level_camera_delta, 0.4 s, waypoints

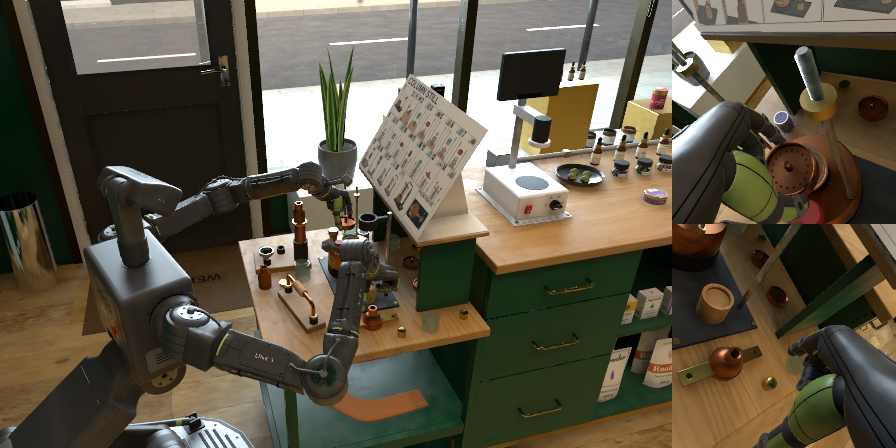R 95 922 1210, 0 100 0, 63 0 78, 72, tips 15 -12 123, 15 106 124, 6 44 75, -10 40 67, -21 39 59. L 21 883 1539, 23 97 -8, -39 1 -92, 35, tips 14 -13 125, 15 -80 126, 7 -45 63, -11 -43 56, -22 -42 51. Base. Camera 1074, 0 50 86, 100 1 0

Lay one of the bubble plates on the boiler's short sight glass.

R499500501500500499499t500500500i500500500m500500500r500500500l500500501 L514515515498498498485t503478497i502521497m500501500r500500500l501500500 B500500500
